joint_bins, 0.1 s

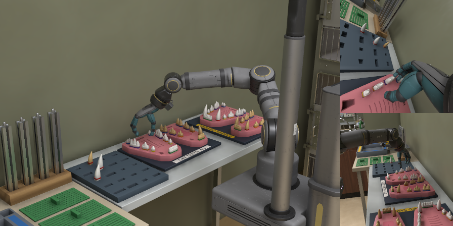R joints 47 65 86 95 -67 48 4, 550 131 896, -2 1 -100, 74 68 -1, 41, tips 13 12 105, 18 66 105, 3 66 105. Torso joints 474. Base. Camera -744 1271 1605, 67 -66 -34, -70 -71 0

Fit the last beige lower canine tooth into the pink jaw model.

104 123 116 117 116 132 162 131 128 128 128 128 128 128 128 128 128 128 128 128 128
